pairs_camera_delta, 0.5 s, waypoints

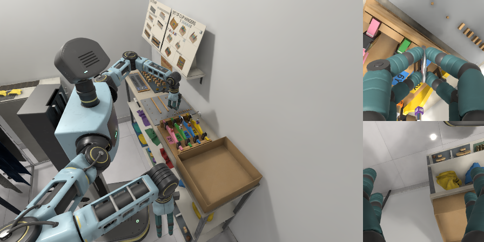R -67 321 623, -7 74 67, -20 -67 71, 112, tips 19 -66 131, 19 66 131, -19 66 131, -19 -66 131. L -47 -93 1194, -1 70 71, 45 -63 63, 0, tips 18 9 130, 19 -7 131, -19 -8 130, -19 7 130. Base. Camera 874, 7 -74 -67

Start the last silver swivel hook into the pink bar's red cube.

R: position x=+0 y=+0 z=-1 rotation rx=+0.0 ry=+0.1 rz=-0.1 | L: position x=+1 y=+43 z=-123 rotation rx=+1.4 ry=-30.0 rz=-26.4 thumb thumb_x=+0 thumb_y=-10 thumb_z=-4 index index_x=+0 index_y=+17 index_z=-9 middle middle_x=+0 middle_y=+15 middle_z=-8 ring ring_x=+0 ring_y=-16 ring_z=-8 | base forward=+0 left=+0 turn_left=+0.0
